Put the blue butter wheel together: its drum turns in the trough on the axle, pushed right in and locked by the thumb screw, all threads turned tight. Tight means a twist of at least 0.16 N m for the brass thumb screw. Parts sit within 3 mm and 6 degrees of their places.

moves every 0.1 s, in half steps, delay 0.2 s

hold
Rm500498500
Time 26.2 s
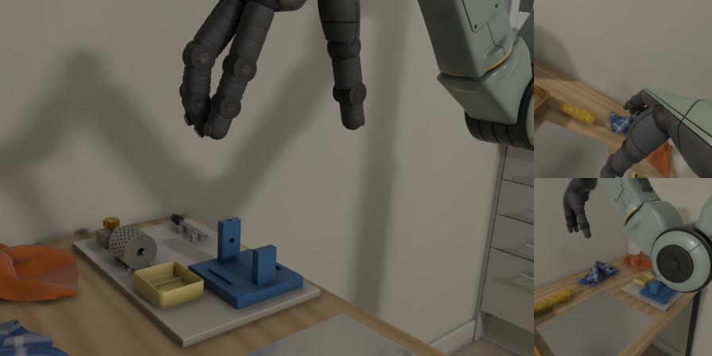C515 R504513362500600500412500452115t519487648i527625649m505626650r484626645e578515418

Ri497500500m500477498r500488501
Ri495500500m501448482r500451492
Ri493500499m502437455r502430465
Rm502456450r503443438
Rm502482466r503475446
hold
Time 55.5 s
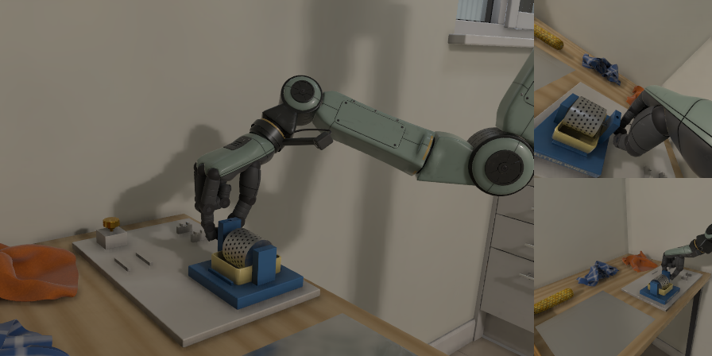C515 R482573449485598486418480447004t519539648i521570650m508553576r486551568e596543464

hold
R501500497t501510497i501491497
R503500497t499500500i500499500
R503500497t500499500i500501500
R503500497
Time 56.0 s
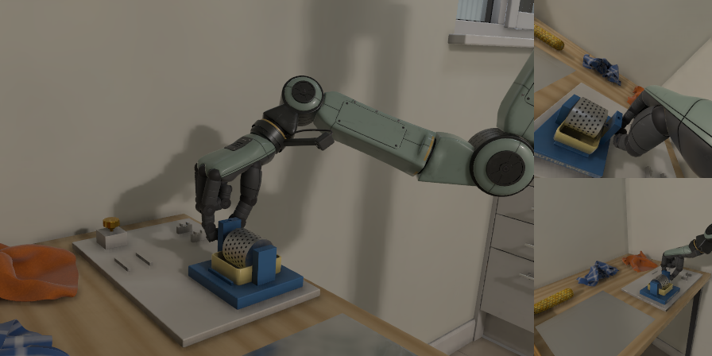C515 R483573449485598486418480447005t519538648i521571650m508553576r486551568e596543463

R503502497t501499500
Ri500501500
Rt501495500i499505500m500500501r500500501
R498500501t501493500i499509500m500499506r500498506
R495500504t500495500i499507500m500499505r500499506
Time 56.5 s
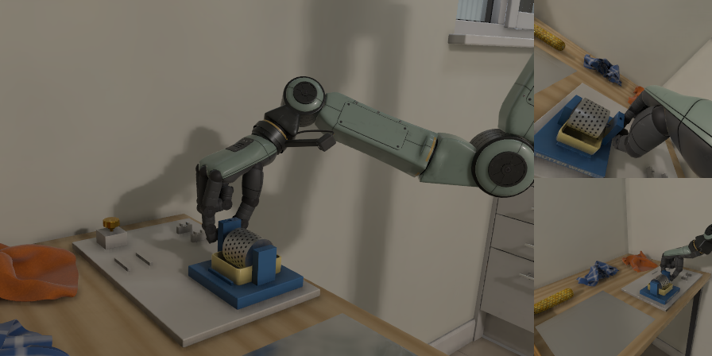C515 R483573448486598485418480447009t519535649i521574650m508553577r486551568e596543463

R493498509t500499500m500497506r500499507
R489498515m499500507r500499506
R484498520r500499505
R476494521m500502504
R473490518m500501502
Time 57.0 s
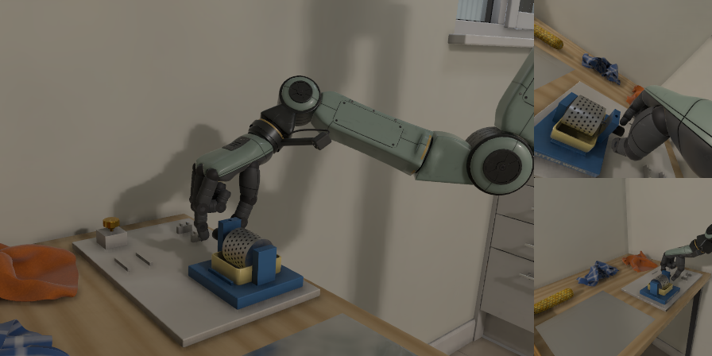C515 R481573452486598485418480447016t519531649i520581650m508552587r487548578e594542465

R473490503m500500502
R476498489
R487500484m500500501
R497500484
R505498487
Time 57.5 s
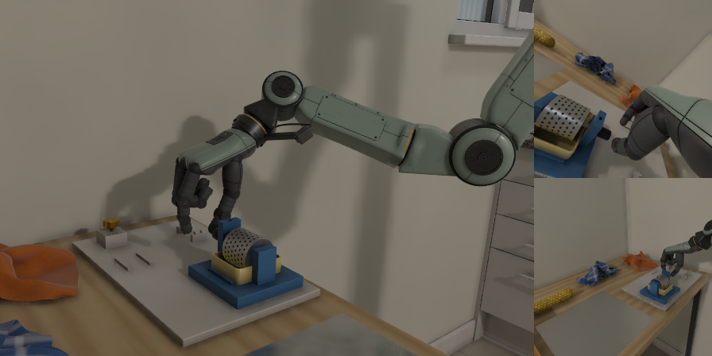C515 R474572452486598485418480447016t519531649i520581650m508552589r487548579e587539465

R510498487
R511500489
R507502491
hold
R500498500t503500500
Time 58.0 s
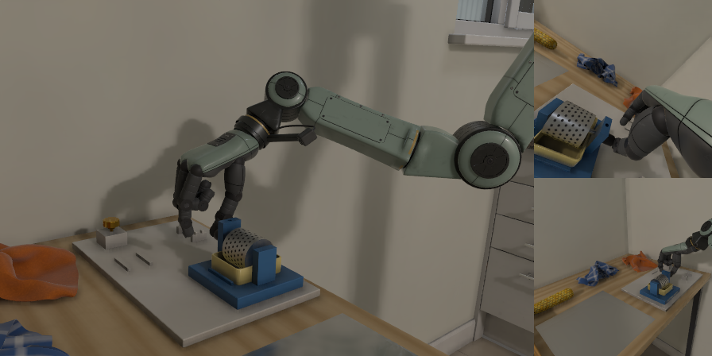C515 R476572449485598486418480447016t517532648i520581650m508552590r487548579e589540464

R489494511
R476488521
R466474528
R464466528
R476474519t499500500
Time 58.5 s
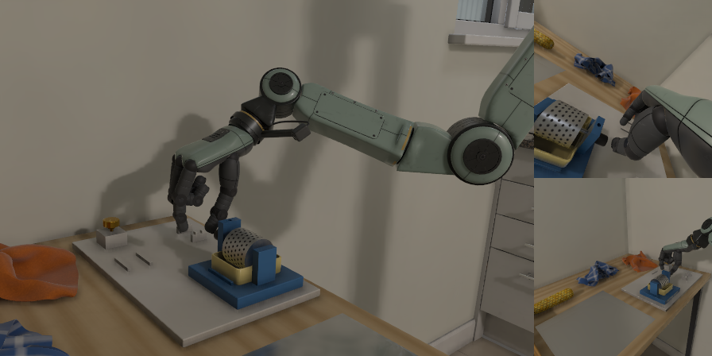C515 R471569452486598485418480447016t520532649i520581650m508552590r487548579e584538466

hold
hold
hold
R477502508502506499500t500498500i500501500
R451504517503514497500t500495500i499505500
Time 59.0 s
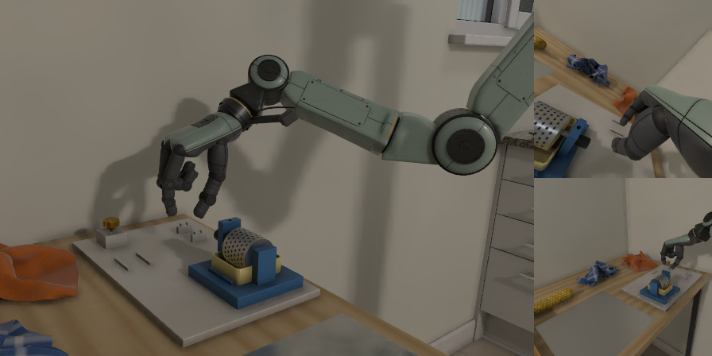C515 R468565455486598485418480447016t519532648i520581650m508552590r487548579e581536467

R429504522506522493500t500491500i499508500
R420504526507528491500
R416502527507530491500
R420502528508530492500
R428502524508526494500
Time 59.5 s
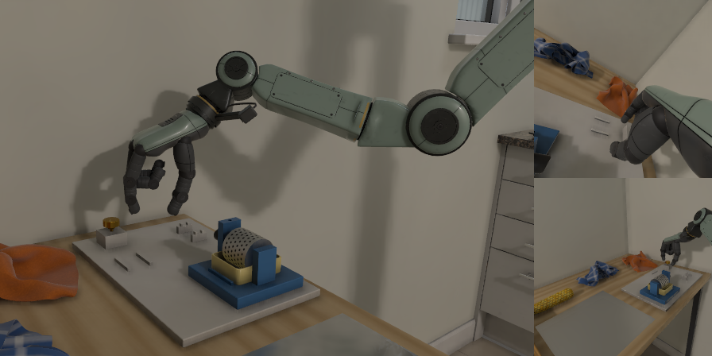C515 R449567461491599492407489465028t519523648i519589650m508552590r487548579e565525468

R435502521508522494500
R449502518507518497500
R466500512504512500500
R483500505
R494498502
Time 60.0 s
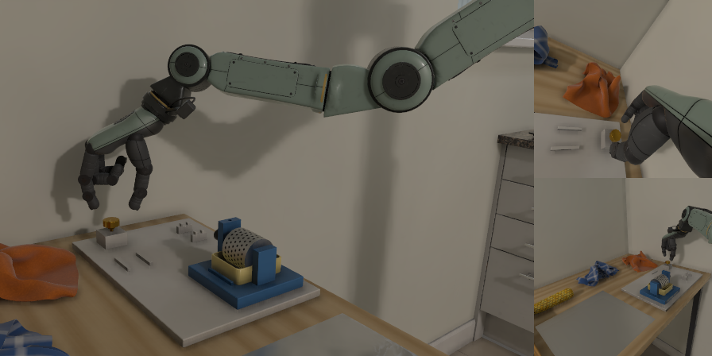C515 R434568467496600499402496483029t519523648i519589650m508552590r487548579e550510467

hold
hold
R500510500t500503500i500497499
R500520500t500504500i500495499m500500499
R500528500t501508499i501492499m500500497r500500498
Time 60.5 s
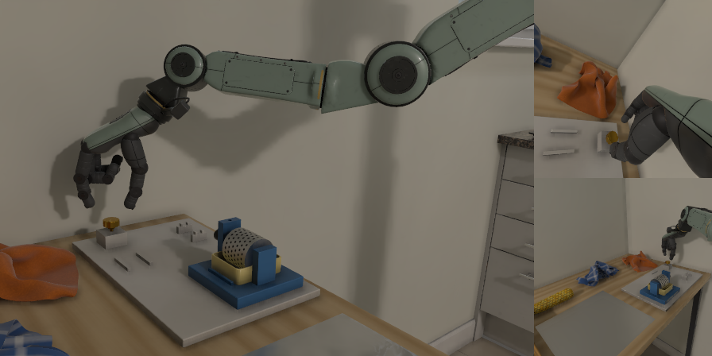C515 R433569467495600499402495483028t519523648i519589650m508552590r487548579e550509467

R500532500t500501500i500500501m500501500r500500501
R500528500m500500501r500500501
R500520500i499503500
R500512500
hold
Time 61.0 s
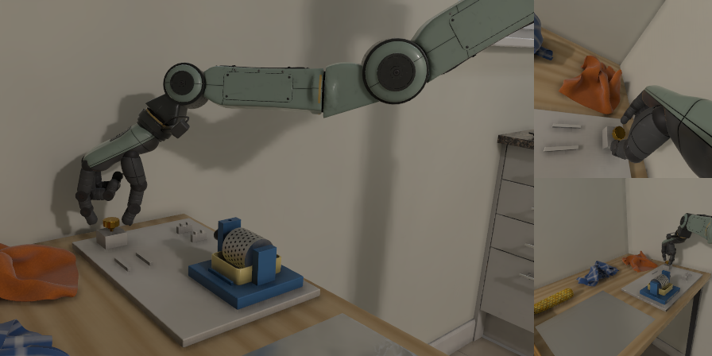C515 R433576467495600499402495483024t520526648i520587650m508552589r487548580e549508467

hold
Rt500502500i500499500
Rt500505500i501496500
hold
Rt500504500i500496500
Rt500504500i500496500
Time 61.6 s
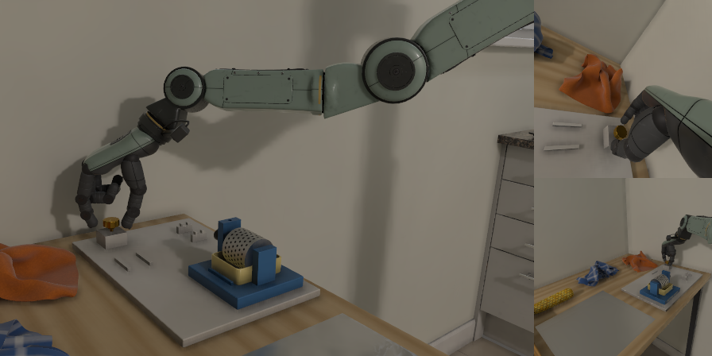C515 R433577467495600499402495483019t520530649i520584650m508552589r487548580e549508467

Ri500496500
Rt500503500i501496500
Rt500499500i500496500
Ri500496500
Rt500501500i499500500
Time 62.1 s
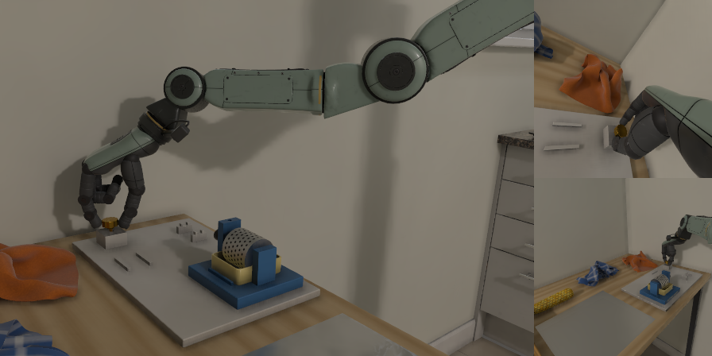C515 R433577467495600499402495483013t520533649i521579650m508552589r487548580e549508467

Rt500507499i500497499m500500499r500500499
Rt501512498i501492498m500500496r500500496
R500496500t501507498i501494498
R500482500t500507498i501493498m500500496r500500496
R502466499m500500496r500500497
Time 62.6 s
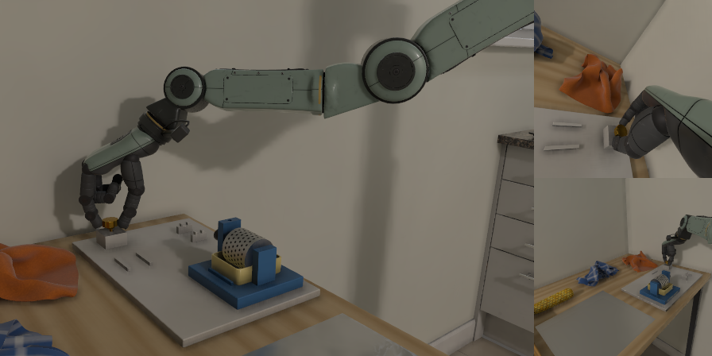C515 R433576467495600499402495483011t520535649i521577650m508552586r487548576e549508467

R515456494t500508499m500500496r500500497
R527448486t501509498i501493498m500500496r500501497
R540454483t501511498i501491498m500500496r500501497
R551468478t501512497i502489497m500500496r500501497
R559482475t501512497i502488497r500501497
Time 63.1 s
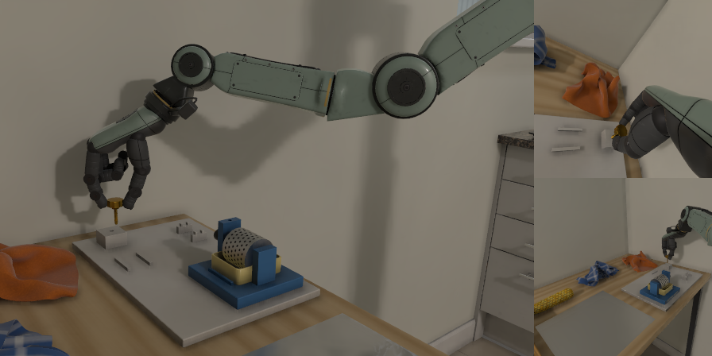C515 R438564465494600499402494483010t519535649i521577650m508553580r487549571e556516466

R566484472m500501498
R575480466r500501498
R582478463m500501499r500502498
R585478464
R586478463
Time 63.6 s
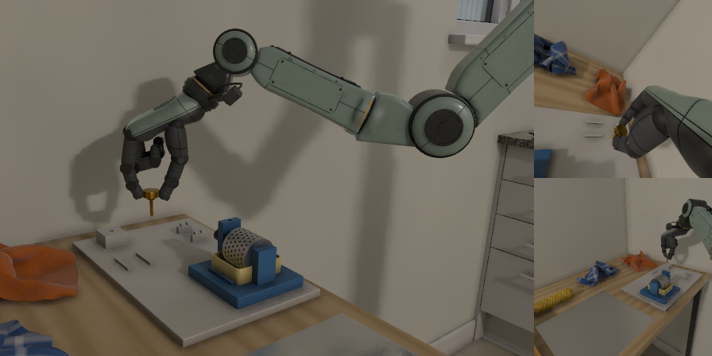C515 R458558457494600499402494483011t519535649i521577650m508554576r486551568e572530461

R586478463
R579482466
R569486468
R556492474
R540500481
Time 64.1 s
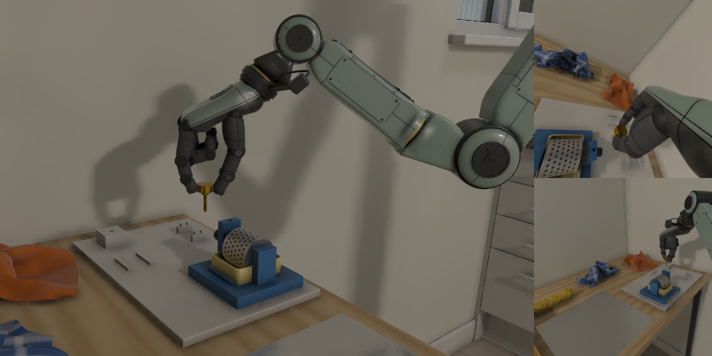C515 R480553447494600499402494483011t519535649i521577650m508554576r486552567e588540457

R524502490
hold
hold
hold
R501504497
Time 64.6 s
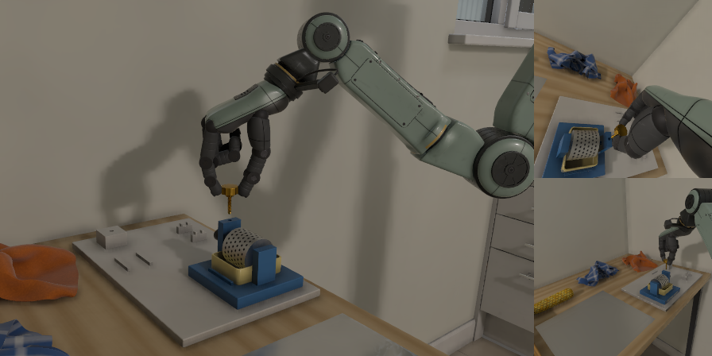C515 R486553445495600499402495483011t519535649i521577650m508554576r486552567e592542457

R503506497503500503500
R504510498
R502512499
R500514500
R500512500
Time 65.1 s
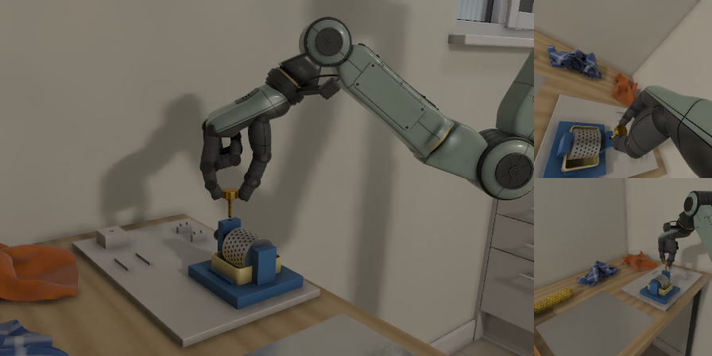C515 R487555444494600501402494483011t519535649i521577650m508554576r486552567e594542456

R500514500
R500516500
R500516500
R500516500
R500516500
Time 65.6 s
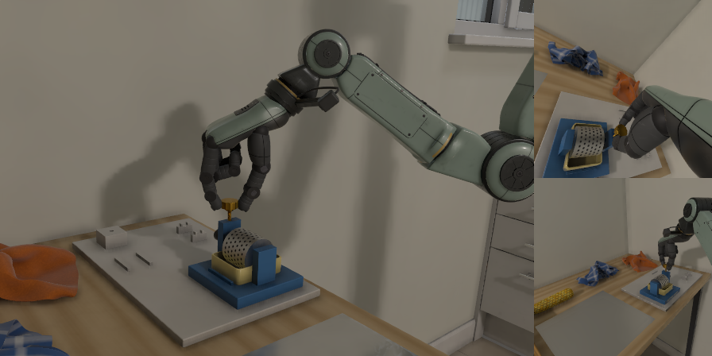C515 R487559444494600501402494483011t519535649i521577650m508554576r486552567e595543456

R500512500
hold
R500502500
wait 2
R500504500t502509498i501493498
Rt500503500i500498500
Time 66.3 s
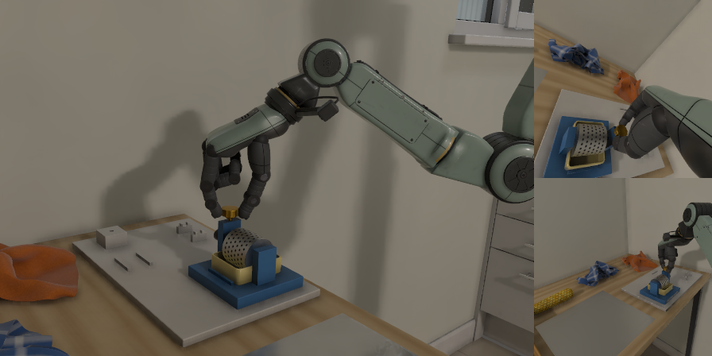C515 R487562444494600501402494483012t519534649i521577650m508554576r486552567e597543456

Rt500499500i500501500
R500502500
R496500502499500494500t500499500
R494496501499500487500t500499500i500501500
Rt500497500i500503500
Rt500492499i499507500m500499504r500498504
R500498500499500498500t500489499i499510500m500500507r500497507
Rt500491500i499509500m500500507r500497509
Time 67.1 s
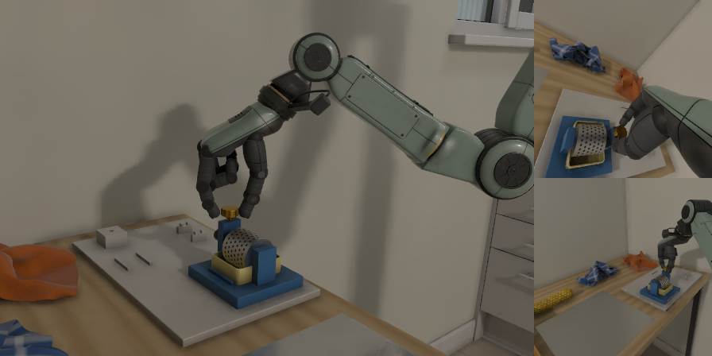C515 R486561444499600500401500483017t519530649i521580650m508554576r486552567e593542456

Rt500496500m500500507r500499507
Rm500499506r500499505
R493500499t500501500m499499505r500500503
R483500496
R477500488m500500501r500500501
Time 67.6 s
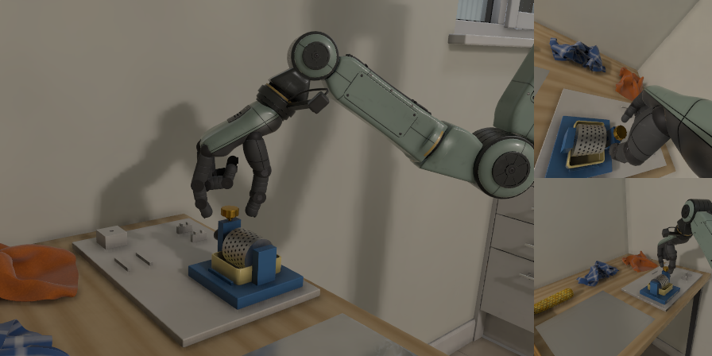C515 R486561444500600500401500483031t519521648i520590650m508552588r487548578e592542456

R479500472
R475500467
R463498479t501505500
R458500498t501508500
R462500523t499509499
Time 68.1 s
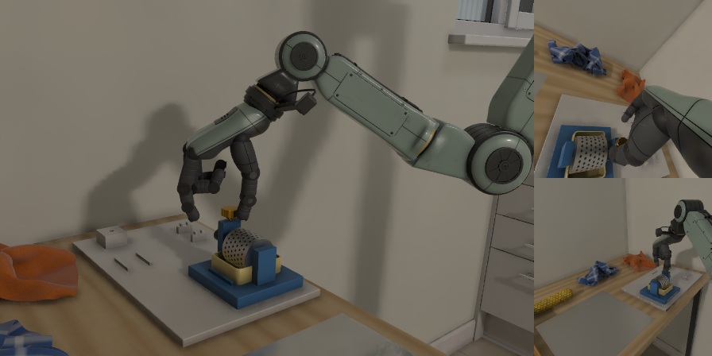C515 R480561439501600500401501483036t520516649i520590650m508552589r487548580e586539454

R477500538t496508499
R498500546t492503499
R522502541t492498500
R539502525t493494501
R542502502t497491501
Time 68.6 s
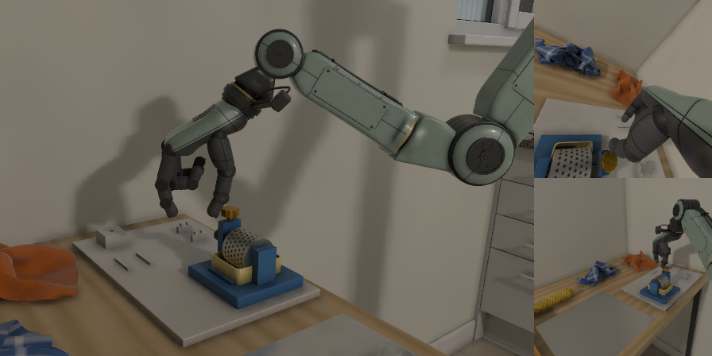C515 R474561445500600500401500483022t521530647i520590650m508552589r487548580e583537457

R539504479t500490501
R522502465t503492501
R502502458500500500500t506495501
R480500463t508500501
R465498478t507505500
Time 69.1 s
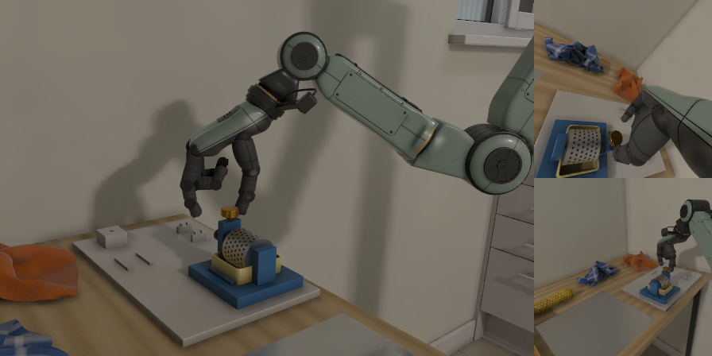C515 R482561443500600500401500483035t513517648i520590650m508552589r487548580e589540455

R460500498t505509500
R463500520t501511500
R476498536t497511499
R498500546t493507499
R520502542t490501500
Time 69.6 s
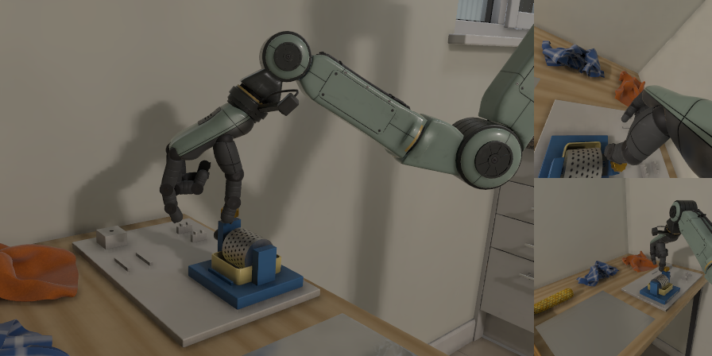C515 R474561440500600500401500483030t529522649i520590650m508552589r487548580e582537455

R538504527t490494501
R543504503t493489501
R539504479t497487501
R524502464t501488501
R503502457t506492501
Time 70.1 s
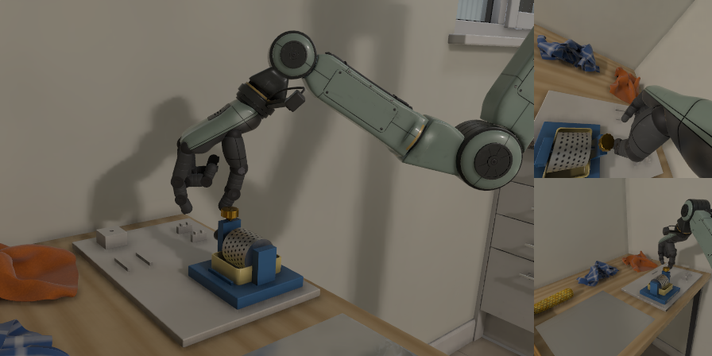C515 R480561447500600500401500483024t513528647i520590650m508552589r487548580e588540457

R482500462t509497501
R464500476t509503501
R460500498t506508500
R463500520t502511500
R476500536t498512499
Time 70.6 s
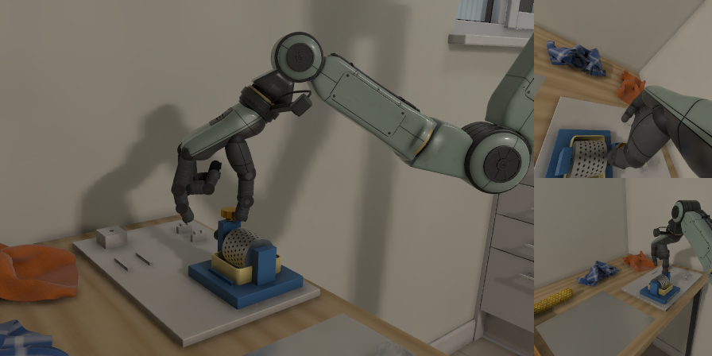C515 R478562438500600500401500483041t522511649i520590650m508552589r487548580e584538454

R496500547t493509500
R520502546t491503500
R539504529t489496501
R545504503t491489501
R541504478t496486501
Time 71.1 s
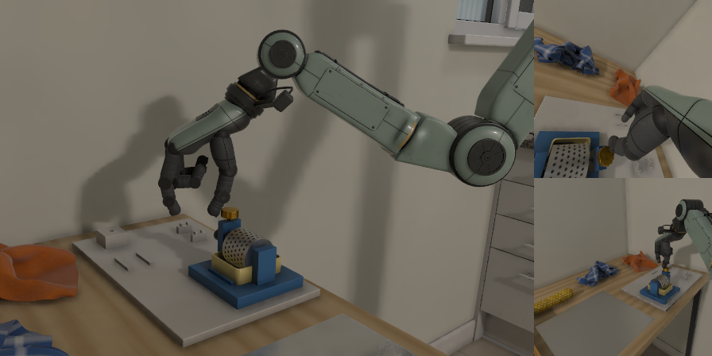C515 R476561447500600500401500484018t522534647i520590650m508552589r487548580e585538457

R524502464t500487501
R503502455t505491501
R481502460t508497501
R464500476t509503501
R458500498t507508500
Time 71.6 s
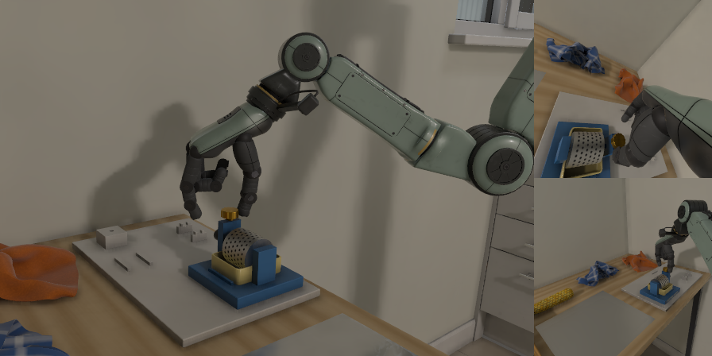C515 R482562440500600500401500483039t513513648i520590650m508552589r487548580e588540455

R464500522t502511500
R479500537t498512499
R498500546t493509499
R517502545t491502500
R537504530t489495501
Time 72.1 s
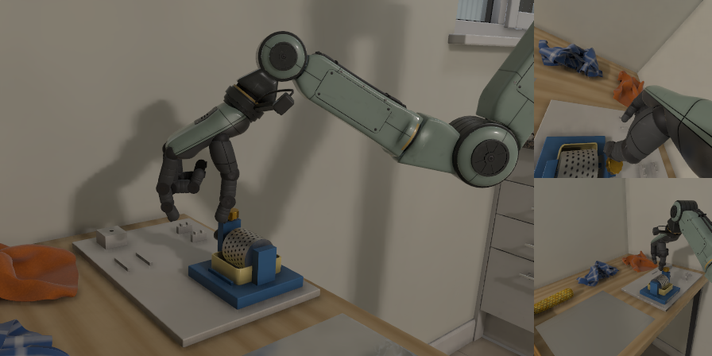C515 R474561442500600500401500483026t530526648i520590650m508552589r487548580e582537456

R544504505t490489501
R541504478t495486501
R537502473t500487501
R533502486t505491501
R523500499t505498501
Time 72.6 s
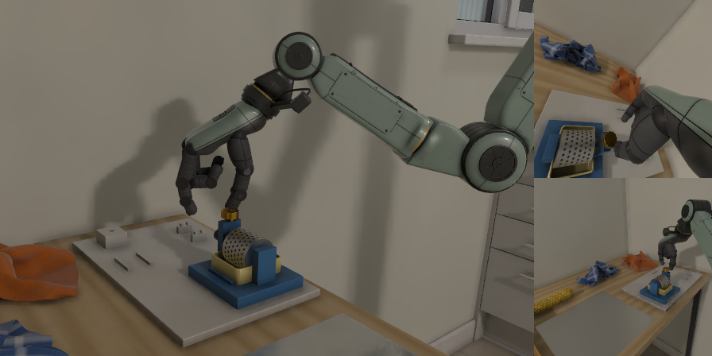C515 R482562445500600500401500483030t511522648i520590650m508552589r487548580e590541457

Rt504502500
Rt503504500
hold
hold
R490502498
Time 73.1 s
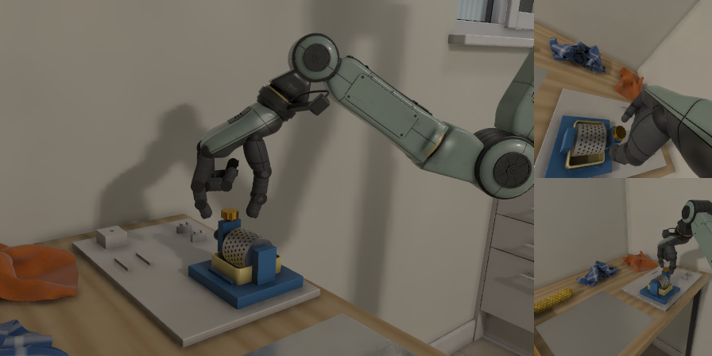C515 R486562444500600500401500483032t519520648i520590650m508552589r487548580e592542456

R480502493
R478502479
R479500466
R470500471t501503500
R458498488t501506500
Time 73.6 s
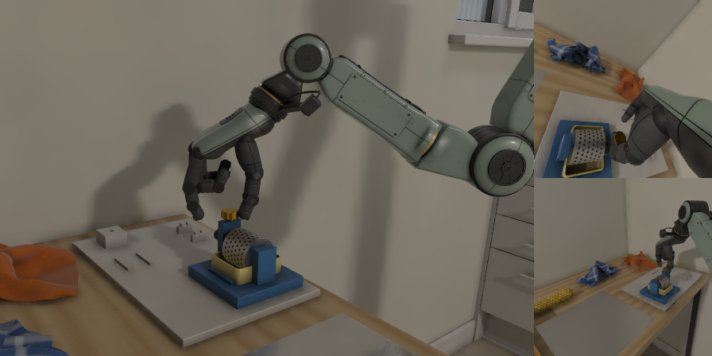C515 R482562441500600500401500483035t518517649i520590650m508552589r487548580e589540455

R457500512t500508500
R466500532
R488500544t494506499
R512500547t492501499
R532502534t493497500
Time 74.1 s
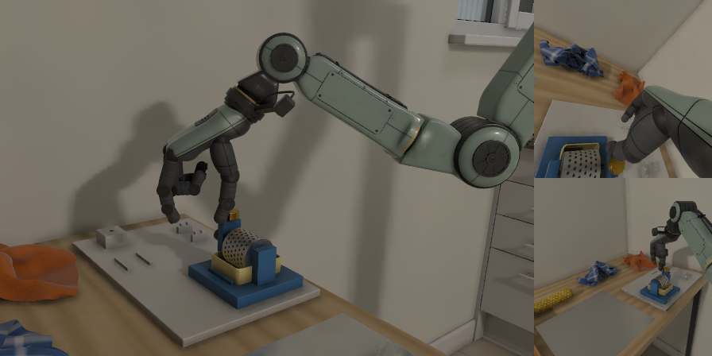C515 R473562442500600500401500483026t525526649i520590650m508552589r487548580e582537456

R545502513t495493501
R544502490t499491501
R535502474t502492501
R530500478t505494501
R528500494
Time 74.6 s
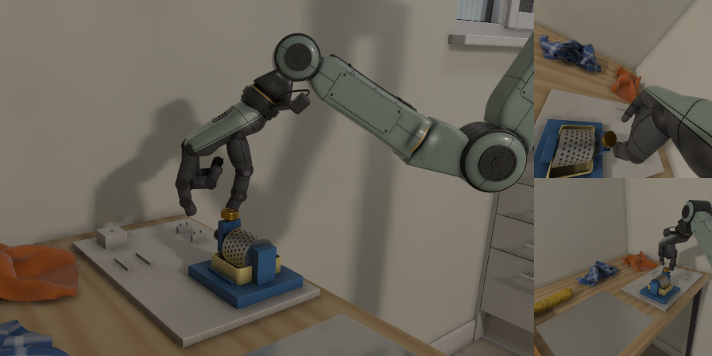C515 R482562446500600500401499483029t513523648i520590650m508552589r487548580e590541457

Rt503501500
R505500502
Rt501502500
hold
Rt500502500i499499500
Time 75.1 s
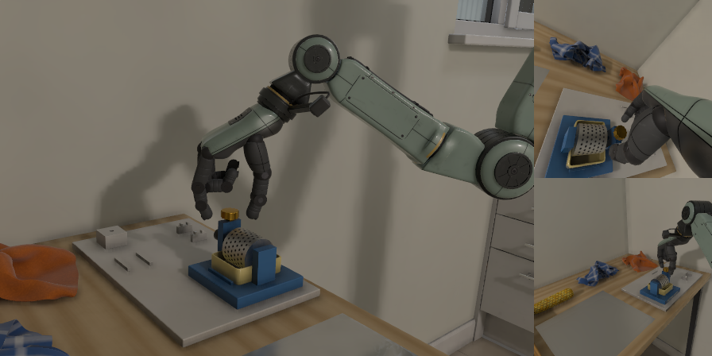C515 R486562444500600500401500483032t519520649i520590650m508552589r487548580e593542456

Rt500505500i499496500
Rt500505500i500496500
Rt500505500i500495500
Rt500505500i500495500
Rt500505500i500496500
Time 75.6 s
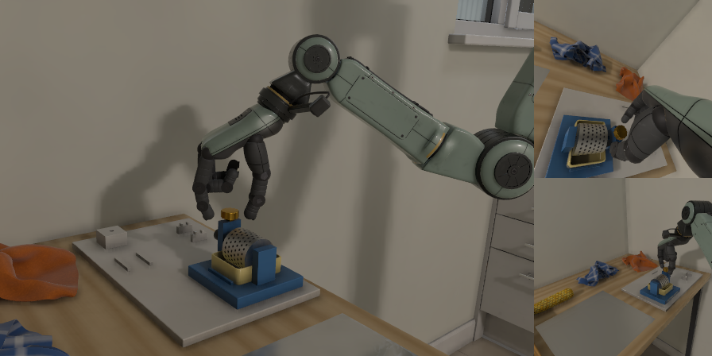C515 R486562444500600500401500483025t519525649i519587650m508552589r487548580e593542456

Rt500505500i501495500
Rt500505500i501495500
Rt500505500
Rt500505500i500496500
Rt500500499i500496500
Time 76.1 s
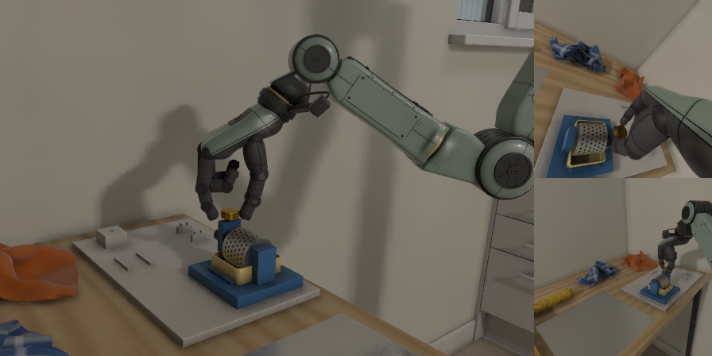C515 R486562444500600500401500483014t520532649i521580650m508552589r487548580e593542456

Rt500499499i500496500
Rt500503499i500499500
Rt501513498i501492498m500500499r500500499
Rt502522494i503483494m500500496r500500496
Rt503528491i504477491
R498500501500502500500m500500496r500500496
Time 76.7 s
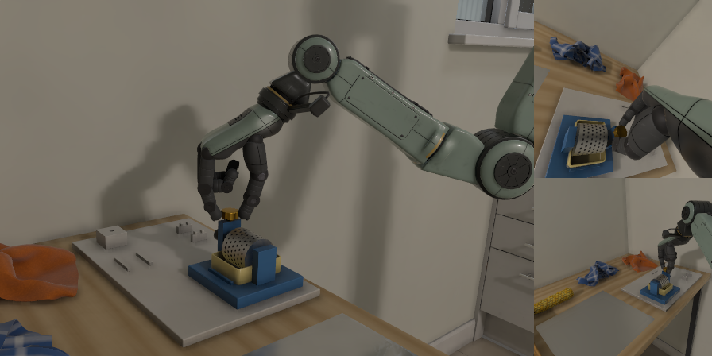C515 R486562444500600500401500483010t519534649i521576650m508552589r487548579e593542456

R498498501500516500500m500500496r500500497
R498498501500530500500m500500496r500500497
R498498501500536500500m500500496r500501497
R498498501501538502500
R499498503501538502500t506526492i503478492m500500496r500501497
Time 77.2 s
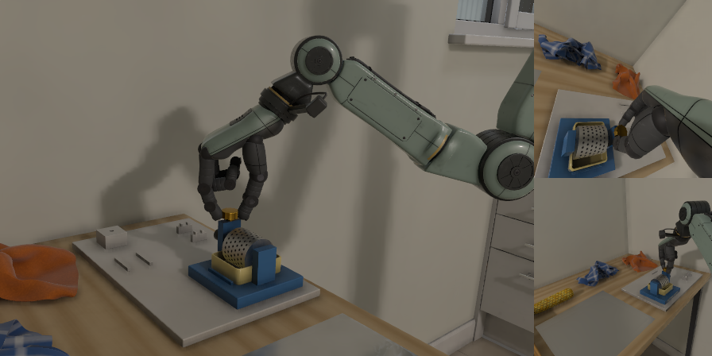C515 R486562444500600500400500498009t518535648i521575649m508552582r487548573e594542455

R499498503500538500500
R497498503502538499500m500501497r500501497
R500498504502538499500t509527491
R500498504500538500500
R500498504500538500500t511527491m500501499r500501499
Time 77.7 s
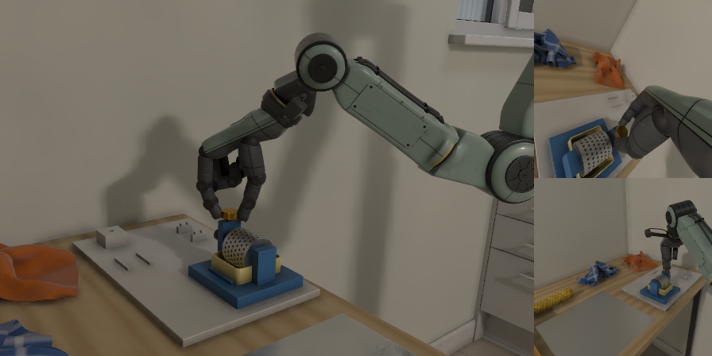C515 R486562444500600500406500533009t515535648i522575649m508553577r487550569e593542451

R500498504502540499500
R502498506502540499500
R502498506502538499500t513527492
R501498502502538499500
R501498502502540499500
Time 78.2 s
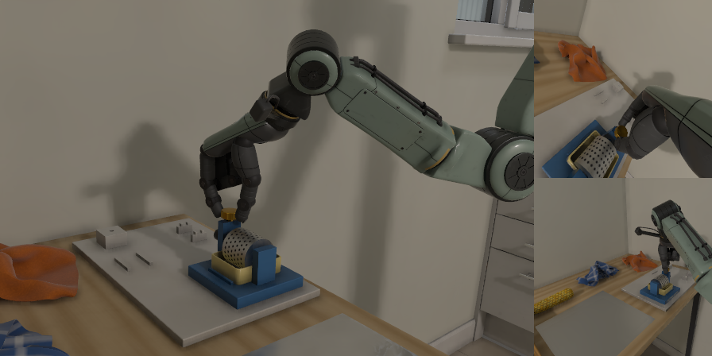C515 R486562445500600499424500564009t514536648i522574649m508554575r487551567e588540447

R501498502500536500500t514527492
R501498502500522500500
Rt517527491i502480493
hold
hold
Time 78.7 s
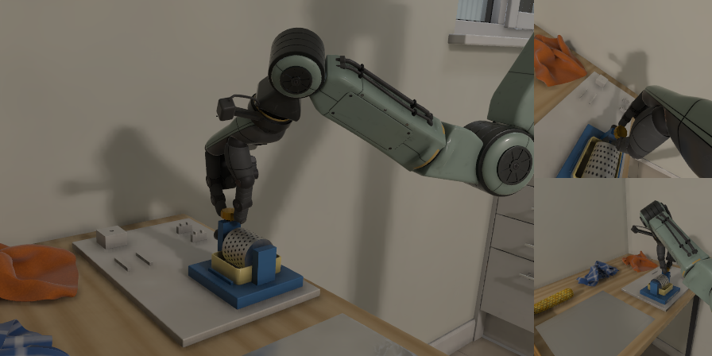C515 R486562445499600500444500583009t512535648i522574649m508554575r487551567e584537444

Rt519528491i503481493
R500498500500506500500
R500498500500520500500
R499498498500532500500
R499500498500538500500
R494498496500536500500
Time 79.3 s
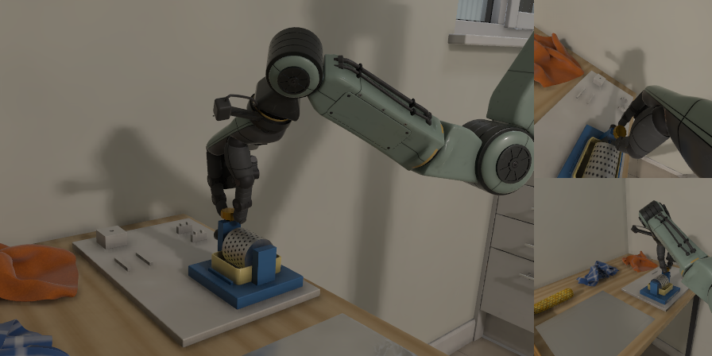C515 R487562445500600500452500587009t514536648i522574649m508554575r487551567e582536443

R494498496500524500500
hold
hold
hold
hold
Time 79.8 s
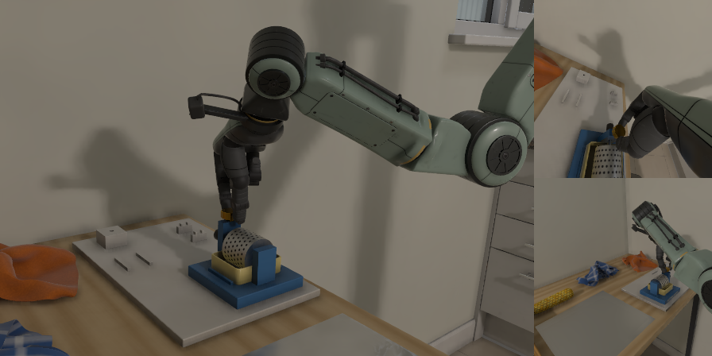C515 R487562445500600500470500595008t513537648i522574649m508554575r487551567e578533441

hold
R499500498500500500500
hold
R497500499
hold
R500500500500500500500
hold
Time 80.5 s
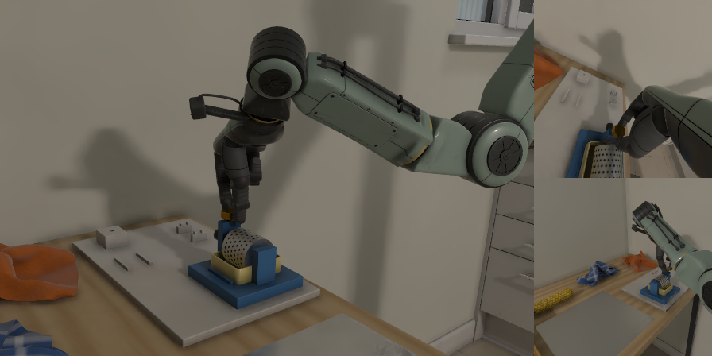C515 R487562445500600501469499595008t514537648i522574649m508554575r487551567e579534441

hold
Rt516526491i502481493
R490500498
hold
Rt510516495i502488496
R486498497498498501500t502504499i500497499
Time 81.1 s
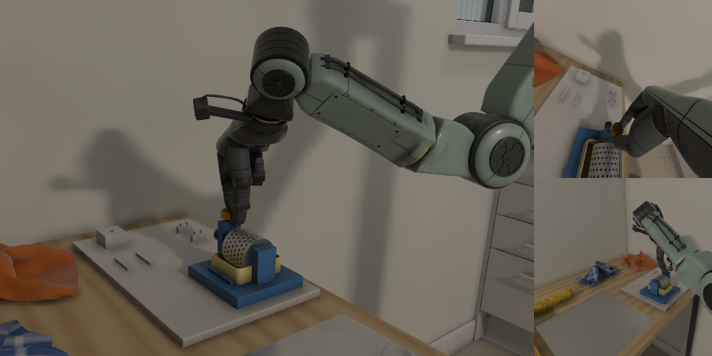C515 R489562446500600501469499595006t518538648i521573649m508554575r487551567e579534441

R483498496498496501500t500499500i500501500
R485498496501494502500
R489498496501492502500t503500500
R495500498500492500500i500500499
R498496501500490500500t503499500i499502500
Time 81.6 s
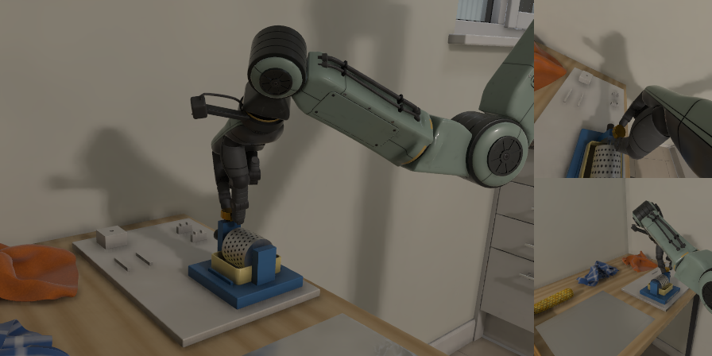C515 R486562445500600501465499594013t516533649i521576649m508554575r487551567e579534441

R500480500502490499500t504496499i499506500m500499505r500498504
R501468497506488498500t504496500i499507501m500499507r500497507
R504470494512478497500t502497500i499504501m500500507r500497508
R509480490516470497500t500499500m500501505r500499507
R513490486517470495500t499500500i500499500m499501504r500500505
